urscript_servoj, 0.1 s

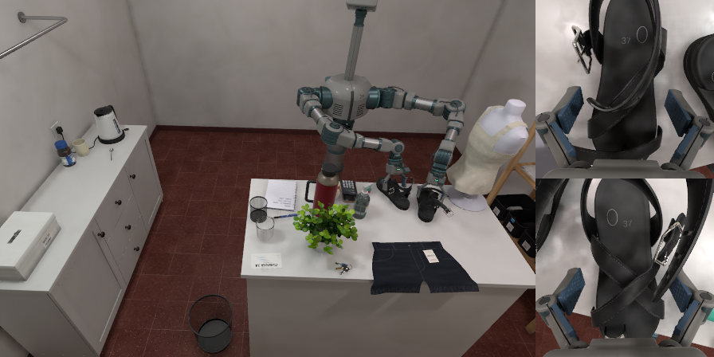R joints 87 -10 -98 76 -115 76 -104, 497 190 1021, 40 9 -91, 24 -97 1, 96. L joints 104 57 -120 94 -90 48 -165, 580 336 1019, 37 -15 -92, -37 -93 0, 96. Torso joints 462. Base. Camera 1708 -517 2128, -76 4 -65, 4 100 2
servoj([1.5181, -0.1732, -1.7050, 1.3211, -2.0132, 1.3294, -1.8087]) # right
rq_move(0) # right
servoj([1.8124, 0.9958, -2.0982, 1.6359, -1.5702, 0.8326, -2.8791]) # left
rq_move(0) # left
set_torso([0.462])
set_base([0.000, 0.000, 0.0000])

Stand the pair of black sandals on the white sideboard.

servoj([1.4889, -0.1857, -1.7275, 1.2746, -2.0311, 1.2923, -1.8249]) # right
servoj([1.7680, 0.9676, -2.0979, 1.6000, -1.5830, 0.7925, -2.8763]) # left
set_base([0.000, 0.000, 0.0001])
